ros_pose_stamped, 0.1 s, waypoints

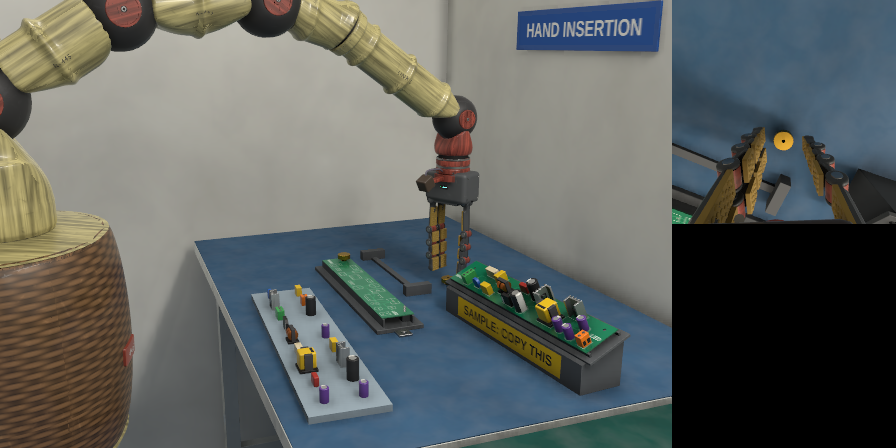R 760 291 47, -1 -1 -100, 66 -75 0, 43. Base. Camera 450 -993 466, 7 97 -25, 100 -7 -2
pose: {position: {x: 0.7600, y: 0.2912, z: 0.0474}, orientation: {x: 0.936, y: 0.352, z: -0.007, w: 0.002}}
gripper: {position: 0.0435}
base: {forward: 0.0000, left: 0.0000, turn_left: 0.000}

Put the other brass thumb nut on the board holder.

pose: {position: {x: 0.7591, y: 0.2912, z: 0.0479}, orientation: {x: 0.939, y: 0.344, z: -0.003, w: 0.002}}
base: {forward: -0.0002, left: 0.0004, turn_left: 0.001}
